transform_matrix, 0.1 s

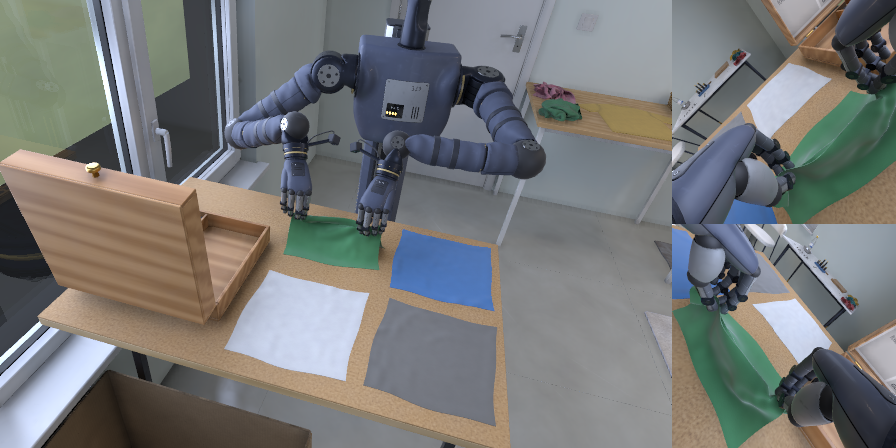R 423 -259 899, 3 0 -100, 98 20 3, 0, tips 14 50 120, 19 56 126, 3 57 125, -13 50 122, -28 52 109. L 460 -91 896, 3 -1 -100, -93 38 -3, 0, tips 16 -41 123, 22 -57 125, 4 -56 125, -13 -51 122, -27 -54 110. Base. Camera 1401 -193 1569, -81 2 -58, -4 99 9
right matrix: -0.202 0.979 0.028 0.423 0.979 0.202 0.003 -0.259 -0.003 0.028 -1.000 0.899; gripper: 0.000; thumb: 0.014 0.050 0.120; index: 0.019 0.056 0.126; middle: 0.003 0.057 0.125; ring: -0.013 0.050 0.122; little: -0.028 0.052 0.109
left matrix: -0.378 -0.926 0.026 0.460 -0.926 0.377 -0.012 -0.091 0.001 -0.029 -1.000 0.896; gripper: 0.000; thumb: 0.016 -0.041 0.123; index: 0.022 -0.057 0.125; middle: 0.004 -0.056 0.125; ring: -0.013 -0.051 0.122; little: -0.027 -0.054 0.110
base: 0.000 0.000 0.000

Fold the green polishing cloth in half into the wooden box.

right matrix: -0.202 0.979 0.020 0.428 0.979 0.202 0.004 -0.260 0.000 0.020 -1.000 0.910; thumb: 0.018 0.067 0.111; index: 0.019 0.039 0.119; middle: 0.004 0.049 0.122; little: -0.028 0.053 0.109
left matrix: -0.384 -0.923 0.019 0.466 -0.923 0.384 -0.011 -0.092 0.003 -0.021 -1.000 0.910; thumb: 0.016 -0.050 0.120; index: 0.021 -0.049 0.122; middle: 0.004 -0.054 0.123
